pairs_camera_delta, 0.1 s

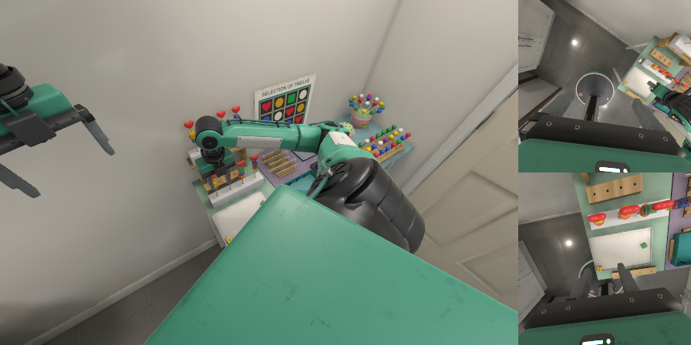R -135 33 677, -1 66 75, 84 -40 36, 49. L -323 -10 338, 0 66 75, 59 -60 53, 110. Camera 775, 0 -66 -75

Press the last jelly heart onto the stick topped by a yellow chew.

done
